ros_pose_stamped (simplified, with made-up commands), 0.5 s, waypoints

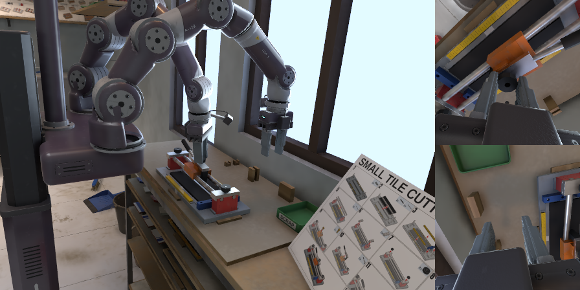R 508 -234 194, 0 0 -100, -100 1 0, 42. L 345 -83 143, 12 8 -99, 74 66 14, 30. Base. Camera -117 -946 497, 49 82 -30, 86 -50 6
right_pose: {position: {x: 0.5082, y: -0.2340, z: 0.1936}, orientation: {x: -0.704, y: 0.711, z: 0.001, w: 0.001}}
right_gripper: {position: 0.0422}
left_pose: {position: {x: 0.3448, y: -0.0834, z: 0.1429}, orientation: {x: 0.407, y: 0.911, z: 0.060, w: 0.041}}
left_gripper: {position: 0.0296}
base: {forward: 0.0000, left: 0.0000, turn_left: 0.000}

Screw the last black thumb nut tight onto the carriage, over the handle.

right_pose: {position: {x: 0.5084, y: -0.2338, z: 0.1936}, orientation: {x: -0.704, y: 0.711, z: 0.001, w: 0.001}}
left_pose: {position: {x: 0.3461, y: -0.0821, z: 0.1408}, orientation: {x: 0.315, y: 0.946, z: 0.059, w: 0.045}}
left_gripper: {position: 0.0369}
base: {forward: 0.0001, left: 0.0000, turn_left: 0.000}
